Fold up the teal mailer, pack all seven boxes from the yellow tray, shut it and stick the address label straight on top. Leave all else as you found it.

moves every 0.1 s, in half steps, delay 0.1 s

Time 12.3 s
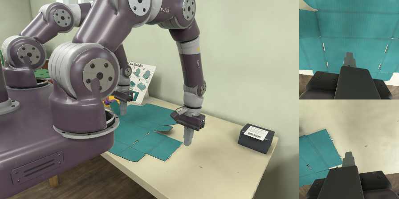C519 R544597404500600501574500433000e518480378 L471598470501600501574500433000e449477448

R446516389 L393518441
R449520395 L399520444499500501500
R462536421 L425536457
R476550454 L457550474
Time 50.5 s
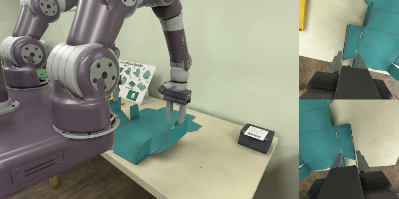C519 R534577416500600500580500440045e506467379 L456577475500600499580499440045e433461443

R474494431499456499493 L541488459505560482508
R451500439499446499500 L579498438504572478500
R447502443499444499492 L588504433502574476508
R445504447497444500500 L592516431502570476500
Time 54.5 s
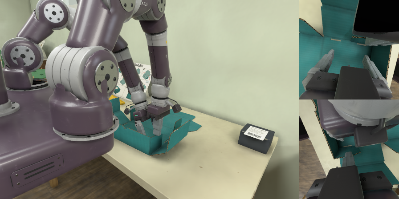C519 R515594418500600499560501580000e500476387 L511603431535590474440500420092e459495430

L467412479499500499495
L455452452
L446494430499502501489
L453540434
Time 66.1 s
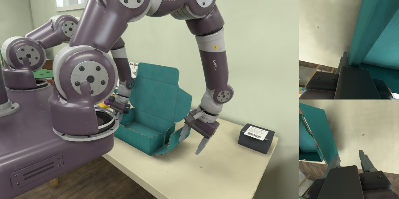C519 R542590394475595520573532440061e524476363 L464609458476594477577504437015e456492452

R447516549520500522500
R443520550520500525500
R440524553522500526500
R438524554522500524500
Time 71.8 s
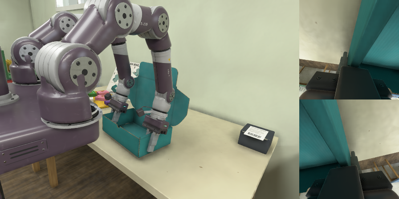C519 R505606408476593474567496425014e504488400 L460606457471593479567504426014e457487455

B515563454
B515563454
B514561456
B512556460
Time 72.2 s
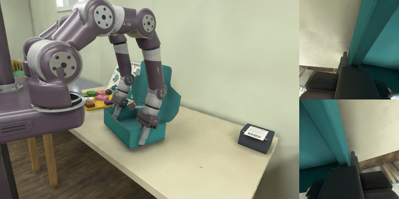C519 R496606420472593477556496417014e494488412 L459606475468593483556504417014e455487473

B511548465
B509539471
B506529479
B503517488
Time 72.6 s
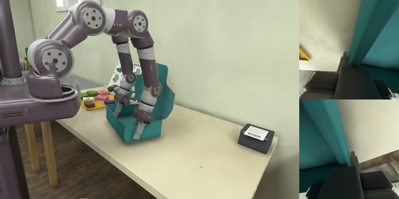C519 R491606430470593480547496412014e487488423 L459606489467593486548504412014e455487488

hold
hold
hold
hold
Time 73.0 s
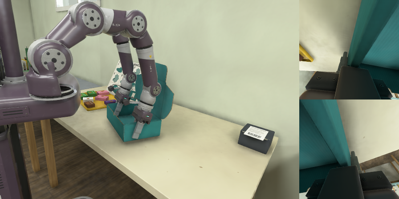C519 R490606431470593480546496411014e486488425 L459606490467593487546504411014e456487491

hold
R497506501493500496500 L498506499507500504500
R498512499 L499512497
R499512502494500495500 L499514497
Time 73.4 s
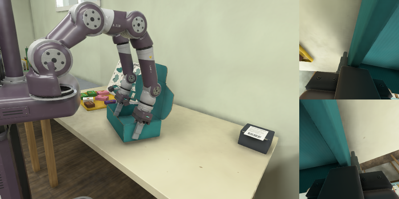C519 R490607431470593480546496411014e486489425 L459607490466593487547505412014e456487491

R499510502493500496515 L499510497507502504515
R497508501
L498506499
R501502498500500500494 L499500502498500499500
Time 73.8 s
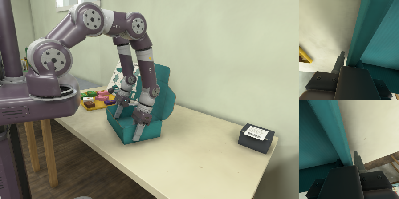C519 R490608431472594479546494411030e486490426 L459608490466594490546507412030e457489490

hold
hold
R500498500499500502500
hold
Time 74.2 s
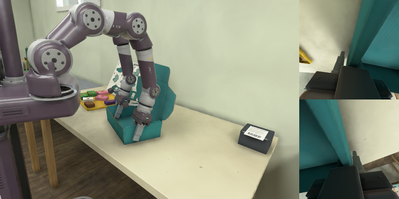C519 R490608431472594480546495411024e486490426 L459608490468594489546505412030e456488490

R500498496497500501505 L498498499503500504500
R500496491489500499500 L496496500507500508500
R502496488488500498500 L494496503508500511500
R502500488 L492500507
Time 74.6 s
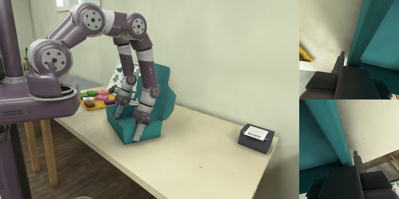C519 R491608430472593476546491411029e486490426 L459608490464593492546510412030e457489489

R502502488 L491504509
R502504488 L492504507500498500500
R501506489 L492508507
R499514493497500501500 L495514506
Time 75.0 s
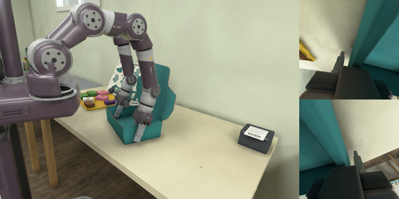C519 R492608429473593475546490412029e486490426 L458608491464593493546511412030e457489489

R498520495 L494520503
R498524495 L494524503
R498526495 L494526503
R497526494 L492526503
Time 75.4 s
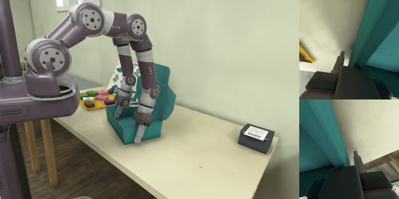C519 R492609429475594476546490412029e487491426 L459609491466594493546510412030e457490489

L493526501
R494524495 L492526498
R491522495 L493524496
R489520499 L492522494
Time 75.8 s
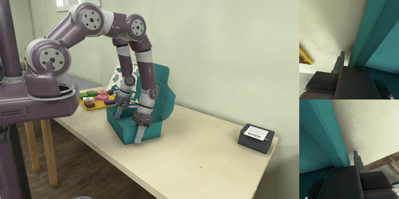C519 R492610429477595477546490412029e487491426 L459610491469595494547510412030e457490489

R489518499492500512519 L492518494495500513519
R489512499 L492514494
R490504497488498510516 L491506495498502517509
R491496495486498509500 L489496499501502516500
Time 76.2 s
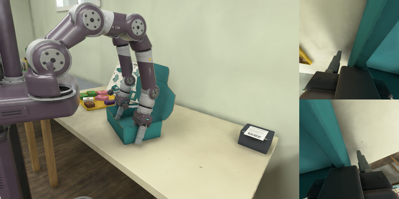C519 R492610430476595478544491411050e486491426 L459610491468595493548510413050e457490489

R494486495487496507500 L491488500502502514500
R495476497 L493476501
R496476498 L496474500
R496486498497500501500
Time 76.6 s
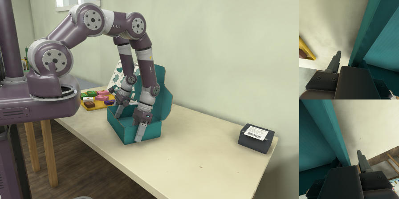C519 R491606429474593473546487412050e485489427 L458606491463593495546513412050e457488488

R498496499497500501503 L498496499501500503503
R498500499 L498500499
R498500499500500500500
hold
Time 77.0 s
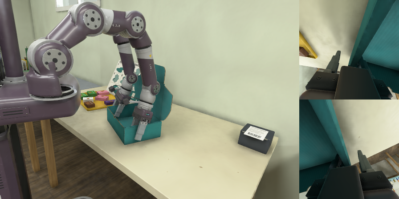C519 R491605429474592472546486412053e485488427 L458605491461592495546514412053e457487488

hold
hold
R503472506515498485500 L509472500503502477500
R506442514530496468497 L519440498507504456497
R507418517539496464500 L518416496507504447500
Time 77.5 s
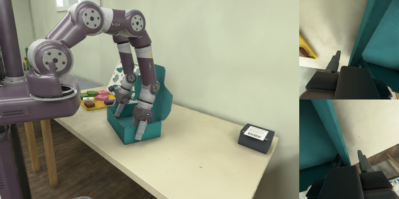C519 R492603430478594475546488412053e483485426 L459603491467594496546512412053e455483487

R510410512538498470496 L514412503504502453497
R515418481523498482500 L493426526502498470500
R517436441508500493492 L464450551499494488494
R519460406 L438480576498490499500
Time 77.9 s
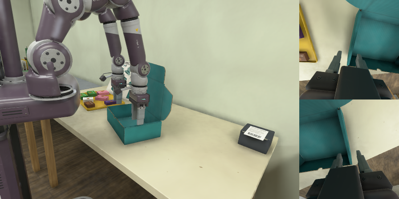C519 R494585430500600500546500411046e472464413 L461586493500600500547500412047e439463486

R519480384499500502492 L423504593499488502494
R520488375 L416516598501486503500
R519490381 L416520598501486503495
R510496424 L423530588501488503500
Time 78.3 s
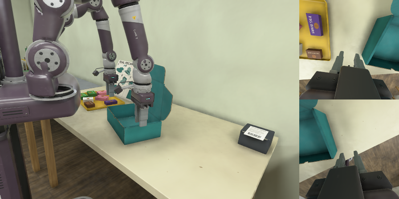C519 R499578408500600502546502411030e472458397 L447584512501600499555499416035e428460499

R503500472 L436544572501490503500
L460568547
L483580520502496501500
L494556503
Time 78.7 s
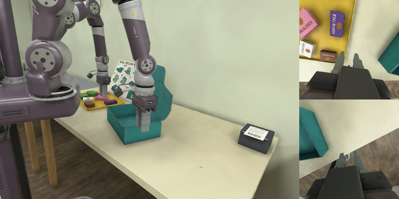C519 R501578399500600501546501411030e472457392 L434594527501600499560498420030e423468514

L496522498502500501500
hold
hold
L498500499
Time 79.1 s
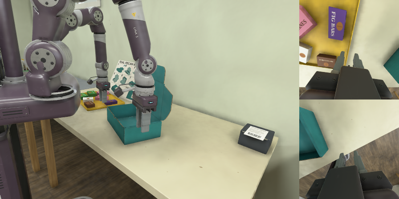C519 R501578398500600500546500411030e472457392 L433601527500600500561499421030e425475518

hold
L498510499
L498530499
L498544499502500501497
